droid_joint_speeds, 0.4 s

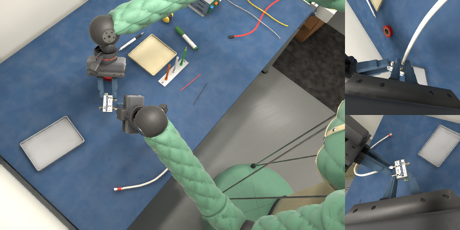R joints 76 8 -94 71 108 -68 115, 783 225 172, -32 39 -86, 85 52 -8, 29. L joints 5 9 -3 120 17 -83 51, 725 238 153, 63 -19 -75, -46 69 -56, 12. Torso joints 845. Camera 457 594 1112, 11 -41 -90, -83 -54 14

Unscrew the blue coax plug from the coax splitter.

[-0.03, 0.01, 0.03, -0.01, 0.03, 0.01, -0.03, 1.00, -0.02, -0.01, 0.03, 0.00, 0.04, 0.05, 0.00, 1.00, -0.001]
